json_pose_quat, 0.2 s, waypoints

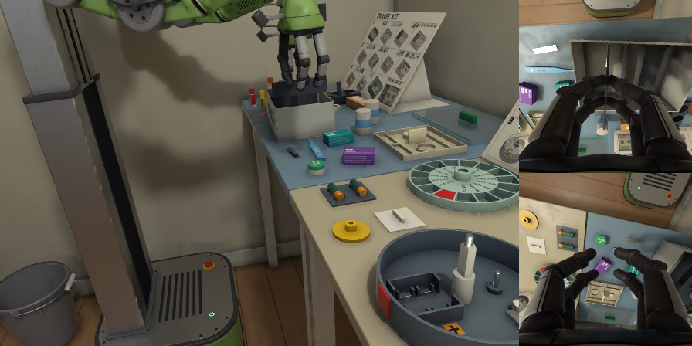R 434 -341 997, 0 1 -100, -22 97 0, 24, tips 18 -20 147, 18 20 147, -18 20 147, -18 -19 146. L 481 -75 945, 0 1 -100, 7 100 1, 0, tips 18 8 146, 18 -5 146, -18 -6 146, -18 7 146. Base. Camera 246 -1069 1147, 10 91 -41, 98 -16 -11
{"right": {"position": [0.434, -0.341, 0.997], "rotation": [0.002, -0.112, 0.994, 0.002], "gripper": 0.024, "thumb": [0.018, -0.020, 0.147], "index": [0.018, 0.020, 0.147], "middle": [-0.018, 0.020, 0.147], "ring": [-0.018, -0.019, 0.146]}, "left": {"position": [0.481, -0.075, 0.945], "rotation": [0.001, 0.036, 0.999, 0.006], "gripper": 0.000, "thumb": [0.018, 0.008, 0.146], "index": [0.018, -0.005, 0.146], "middle": [-0.018, -0.006, 0.146], "ring": [-0.018, 0.007, 0.146]}, "base": [0.000, 0.000, 0.000]}

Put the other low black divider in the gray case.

{"right": {"position": [0.434, -0.340, 0.997], "gripper": 0.025, "thumb": [0.018, -0.021, 0.146], "ring": [-0.018, -0.020, 0.146]}, "left": {"position": [0.479, -0.080, 0.941], "rotation": [0.003, 0.041, 0.999, 0.002], "thumb": [0.018, -0.004, 0.140], "index": [0.018, 0.014, 0.136], "middle": [-0.018, 0.013, 0.136], "ring": [-0.018, -0.012, 0.136]}}
